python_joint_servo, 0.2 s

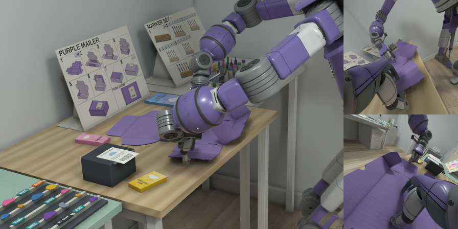R joints 104 26 -113 83 119 -35 -49, 454 9 796, -13 0 -99, 5 100 0, 46, tips 16 5 123, 15 89 125, 6 43 74, -10 40 66. L joints 83 60 -88 72 141 -64 -107, 446 272 798, -1 -24 -97, 2 97 -24, 20, tips 17 -22 106, 17 -72 107, 6 -44 74, -10 -40 66. Torso joints 436. Base. Camera 42 1823 1548, 26 -90 -36, -96 -26 -5
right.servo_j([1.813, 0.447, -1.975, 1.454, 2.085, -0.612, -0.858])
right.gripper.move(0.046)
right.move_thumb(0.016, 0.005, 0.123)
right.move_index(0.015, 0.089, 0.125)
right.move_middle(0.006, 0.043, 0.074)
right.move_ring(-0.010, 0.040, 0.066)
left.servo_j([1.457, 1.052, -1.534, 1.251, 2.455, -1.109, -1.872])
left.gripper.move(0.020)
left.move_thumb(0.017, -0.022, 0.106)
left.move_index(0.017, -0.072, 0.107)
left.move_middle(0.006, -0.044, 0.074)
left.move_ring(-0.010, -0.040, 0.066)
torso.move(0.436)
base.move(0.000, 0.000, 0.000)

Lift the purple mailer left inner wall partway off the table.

right.servo_j([1.778, 0.438, -1.968, 1.425, 2.093, -0.613, -0.892])
right.gripper.move(0.031)
right.move_thumb(0.014, 0.015, 0.124)
right.move_index(0.015, 0.093, 0.124)
left.servo_j([1.456, 1.023, -1.568, 1.217, 2.478, -1.089, -1.903])
left.move_thumb(0.017, -0.023, 0.106)
left.move_index(0.016, -0.072, 0.107)
left.move_middle(0.006, -0.043, 0.074)
base.move(0.000, 0.000, -0.001)
